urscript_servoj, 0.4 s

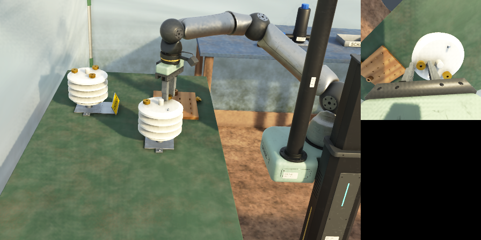R joints -42 64 89 85 -64 91 -113, 83 566 163, 0 0 -100, -86 50 0, 34. Torso joints 495. Base. Camera -1235 608 774, 88 -6 -47, -3 -100 6
servoj([-0.7290, 1.1131, 1.5470, 1.4770, -1.1111, 1.5883, -1.9802])
rq_move(177)
set_torso([0.495])
set_base([0.000, 0.000, 0.0000])

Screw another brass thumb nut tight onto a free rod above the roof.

servoj([-0.7317, 1.0681, 1.4935, 1.4788, -1.0626, 1.5443, -1.5684])
rq_move(255)
